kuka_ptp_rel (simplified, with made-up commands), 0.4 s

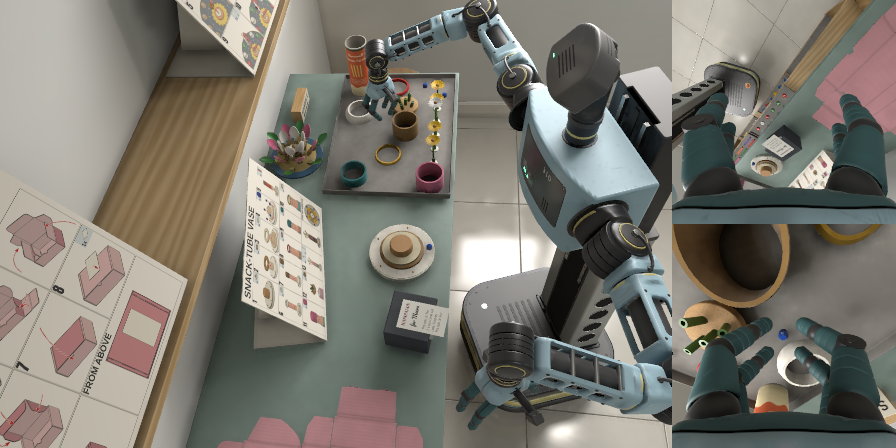R joints 61 97 -80 87 -86 71 152, 352 -589 58, 0 0 -100, 95 32 0, 23, tips 19 -19 131, 19 20 131, -19 20 131, -19 -20 131. L joints 116 88 -88 108 -80 115 39, 369 428 297, 0 0 -100, 96 28 0, 112, tips 19 66 131, 19 -66 131, -19 -66 131, -19 66 131. Torso joints 658. Base. Camera 579 726 1362, 0 -58 -81, -97 19 -14

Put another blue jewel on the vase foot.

R: PTP_REL {A1 -1.05, A2 -1.06, A3 -1.18, A4 -1.21, A5 0.17, A6 -2.19, A7 -0.32}
R: GRIP(23.8)
L: PTP_REL {A1 -0.01, A2 -0.08, A3 -0.01, A4 -0.05, A5 0.00, A6 0.00, A7 0.04}
